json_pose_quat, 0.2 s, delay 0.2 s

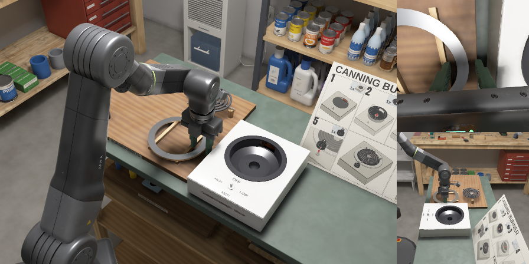R 483 268 45, 0 0 -100, 57 -82 0, 40. Base. Camera 164 -563 964, 25 67 -70, 94 -34 1
{"arm": {"position": [0.483, 0.268, 0.045], "rotation": [0.002, -0.954, -0.301, 0.002], "gripper": 0.040}, "base": [0.000, 0.000, 0.000]}

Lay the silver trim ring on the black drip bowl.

{"arm": {"position": [0.483, 0.268, 0.047], "gripper": 0.000}}
